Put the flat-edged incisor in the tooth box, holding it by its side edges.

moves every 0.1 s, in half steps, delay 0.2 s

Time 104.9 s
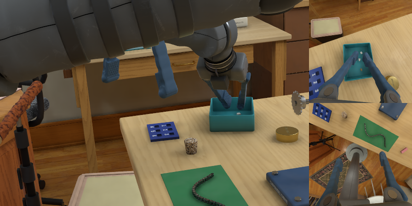C520 R489564451500600500570500428124e527510378 L539602533524579557592500461015e443534513

L437420503498500501538e456436568
L427422505
L429432504499500503507
L441448501
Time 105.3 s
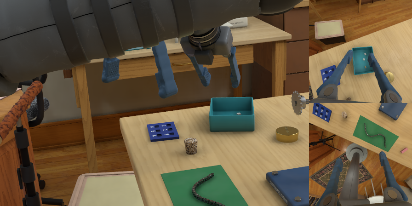C520 R489564451500600500570500428124e527510378 L529587533525578557592499461053e435524525

L460466501
L478482500
hold
hold
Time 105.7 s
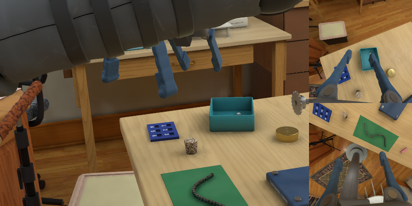C520 R489564451500600500570500428124e527510378 L521580534525579557592499461060e429518531

hold
hold
hold
hold
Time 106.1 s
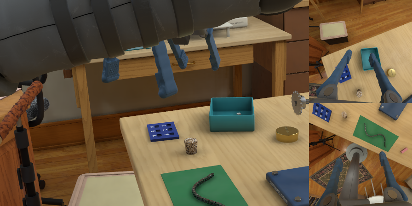C520 R489564451500600500570500428124e527510378 L521580534524579557592500461060e429518531

hold
hold
hold
hold
